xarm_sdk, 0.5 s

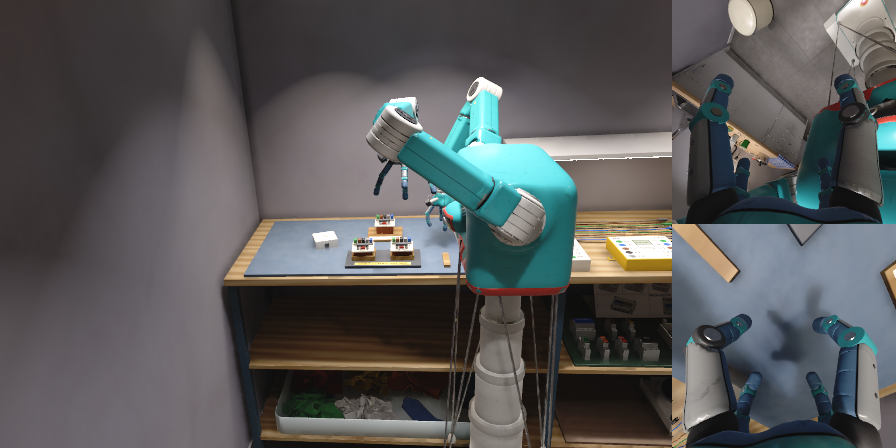R 131 -518 100, -1 0 -100, 5 -100 0, 88, tips 0 -53 123, 48 0 123, 0 49 123, -48 0 123. L 271 60 426, 1 50 -87, -1 -87 -50, 126, tips 0 73 123, 73 0 123, 0 -73 123, -73 0 123. Base. Camera 272 1370 864, 13 -92 -37, -99 -11 -7
right.set_servo_cartesian([131.0, -518.5, 99.9, -180.0, 0.3, 3.1])
right.set_gripper_position(591)
right.move_thumb(0.0, -52.5, 123.2)
right.move_index(48.1, 0.0, 123.4)
right.move_middle(0.0, 48.5, 123.5)
right.move_ring(-48.1, 0.0, 123.2)
left.set_servo_cartesian([271.0, 59.9, 425.6, -150.3, -0.2, -0.6])
left.set_gripper_position(850)
left.move_thumb(0.0, 72.7, 123.1)
left.move_index(72.8, 0.0, 123.1)
left.move_middle(0.0, -72.8, 123.1)
left.move_ring(-72.8, 0.0, 123.1)
base.move(0.0, 0.0, 0.0)

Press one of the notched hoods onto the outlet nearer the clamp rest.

right.set_servo_cartesian([116.7, -528.7, 97.5, -179.4, 0.3, 3.5])
right.set_gripper_position(664)
right.move_thumb(0.0, -56.0, 122.7)
right.move_index(55.2, 0.0, 122.7)
right.move_middle(0.0, 56.1, 122.8)
right.move_ring(-55.2, 0.0, 122.6)
left.set_servo_cartesian([271.4, 59.9, 425.6, -150.3, -0.1, -0.6])
